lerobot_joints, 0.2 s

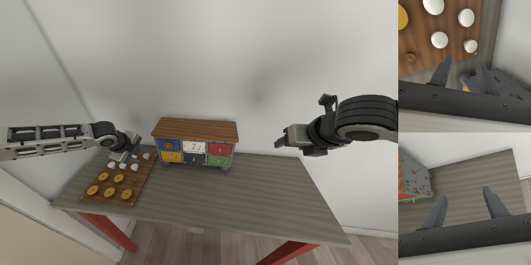R joints 120 56 -122 125 66 -62 -107, 471 -216 236, 56 2 -82, 5 -100 0, 62. L joints 85 70 -107 109 60 -50 -52, 480 332 91, 45 -2 -89, 87 -22 44, 44. Torso joints 481. Base. Camera 125 14 527, 78 12 -62, 16 -99 0
{"right_j1.pos": 120.4, "right_j2.pos": 56.5, "right_j3.pos": -122.4, "right_j4.pos": 125.4, "right_j5.pos": 66.0, "right_j6.pos": -61.8, "right_j7.pos": -107.0, "right_grip.pos": 57, "left_j1.pos": 85.2, "left_j2.pos": 70.1, "left_j3.pos": -107.2, "left_j4.pos": 108.5, "left_j5.pos": 60.4, "left_j6.pos": -50.3, "left_j7.pos": -52.0, "left_grip.pos": 40, "t1.pos": 481.1, "forward.pos": 0.0, "left.pos": 0.0, "turn_left.pos": 0.0}

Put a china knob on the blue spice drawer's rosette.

{"right_j1.pos": 120.4, "right_j2.pos": 56.5, "right_j3.pos": -122.4, "right_j4.pos": 125.3, "right_j5.pos": 65.9, "right_j6.pos": -61.7, "right_j7.pos": -107.0, "right_grip.pos": 57, "left_j1.pos": 88.4, "left_j2.pos": 61.2, "left_j3.pos": -107.7, "left_j4.pos": 93.7, "left_j5.pos": 80.0, "left_j6.pos": -59.3, "left_j7.pos": -54.1, "left_grip.pos": 40, "t1.pos": 481.5, "forward.pos": 0.0, "left.pos": 0.0, "turn_left.pos": 0.0}
